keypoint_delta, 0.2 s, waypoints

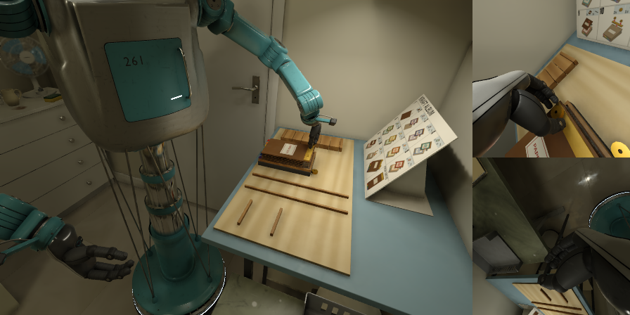R -230 424 293, 100 2 -4, -2 100 4, 24, tips 15 27 124, 21 67 125, 5 66 125. L 303 447 842, 0 100 0, -47 0 -88, 30, tips 15 -25 124, 24 -69 125, 7 -69 126. Base. Camera 540, 0 52 85, 100 1 0

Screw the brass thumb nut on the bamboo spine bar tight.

R500500500500495500500504500t500500500i500500500m500499500 L501500500497501494500501503t500500500i500500500m500500500 B500500500
